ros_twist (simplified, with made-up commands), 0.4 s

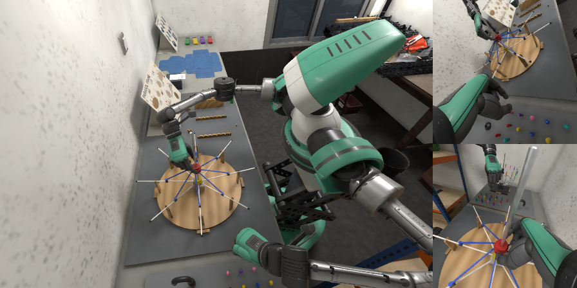R 524 17 186, -43 5 -90, 13 99 -1, 23, tips 15 20 124, 15 73 125, 6 43 74, -10 40 66, -21 40 59. L 384 345 173, 0 0 -100, -56 83 0, 4, tips 15 -33 125, 15 -61 126, 7 -44 74, -10 -40 66, -21 -39 60. Base. Camera 494 516 826, -8 -68 -73, -99 14 -2

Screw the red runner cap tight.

right_twist: {linear: {x: -0.001, y: 0.004, z: -0.005}, angular: {x: 0.02, y: 0.00, z: 1.08}}
right_gripper: {position: 0.020}
right_thumb: {thumb_x: 0.000, thumb_y: 0.009, thumb_z: 0.000}
right_index: {index_x: 0.000, index_y: -0.008, index_z: 0.000}
right_middle: {middle_x: 0.000, middle_y: 0.000, middle_z: 0.000}
right_ring: {ring_x: 0.000, ring_y: 0.000, ring_z: 0.000}
right_little: {little_x: 0.000, little_y: 0.000, little_z: 0.000}
left_twist: {linear: {x: 0.000, y: 0.000, z: 0.000}, angular: {x: 0.00, y: 0.00, z: 0.00}}
left_gripper: {position: 0.004}
left_thumb: {thumb_x: 0.000, thumb_y: 0.000, thumb_z: 0.000}
left_index: {index_x: 0.000, index_y: 0.000, index_z: 0.000}
left_middle: {middle_x: 0.000, middle_y: 0.000, middle_z: 0.000}
left_ring: {ring_x: 0.000, ring_y: 0.000, ring_z: 0.000}
left_little: {little_x: 0.000, little_y: 0.000, little_z: 0.000}
cmd_vel: {linear: {x: 0.000, y: 0.000}, angular: {z: 0.000}}
